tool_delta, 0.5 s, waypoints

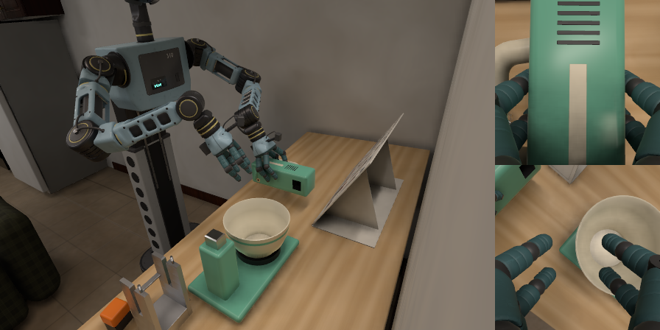R -47 389 715, 52 86 -4, 8 -9 -99, 44, tips 19 -30 131, 19 30 131, -19 30 131, -19 -30 131. L 64 511 899, 42 86 -29, -59 2 -81, 64, tips 19 40 130, 19 -41 131, -19 -41 131, -19 40 131. Base. Camera 625, -4 47 88, 100 8 0

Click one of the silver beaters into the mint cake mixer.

R523451491503478587501t500500500i500500501m500500501r500500500 L576387399493510563485t500455483i500564464m500564463r500437465 B500500500
